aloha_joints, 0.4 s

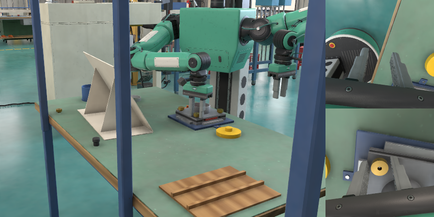R joints 72 -5 -83 82 -109 96 87, 505 168 832, 1 -1 -100, -3 -100 1, 35. L joints 16 111 -28 136 98 -68 -71, 341 438 919, -1 -2 -100, 96 -29 0, 35. Torso joints 571. Base. Camera 1730 880 1262, -78 -56 -28, -58 81 1
[0.281, 1.931, -0.489, 2.367, 1.704, -1.191, -1.234, 0.32, 1.259, -0.080, -1.446, 1.436, -1.910, 1.676, 1.513, 0.31, 0.571, 0.000, 0.000, 0.000]

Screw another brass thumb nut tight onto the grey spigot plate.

[0.281, 1.932, -0.489, 2.368, 1.704, -1.191, -1.234, 0.32, 1.330, -0.072, -1.526, 1.442, -1.829, 1.600, 0.581, 0.31, 0.571, 0.000, 0.000, 0.000]
